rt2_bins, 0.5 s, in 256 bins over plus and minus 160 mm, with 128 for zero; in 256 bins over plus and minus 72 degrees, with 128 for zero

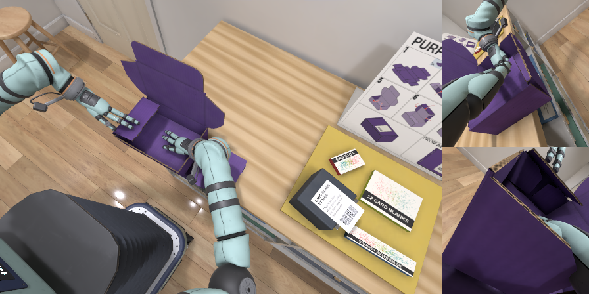R 465 -59 780, -3 13 -99, 13 98 12, 25, tips 47 87 62, 23 120 82, 3 130 84. L 405 154 870, 1 -4 -100, -29 96 -4, 26, tips 46 -87 63, 23 -121 81, 3 -130 84. Base. Camera 328 -293 1440, 32 20 -93, 56 -83 1

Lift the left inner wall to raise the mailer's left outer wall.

0 128 128 128 128 128 128 225 128 128 128 128 128 128 129 127 129 123 168 132 98 119 130 175 128 128 128 128 128 128 128 129 129 128 128 128
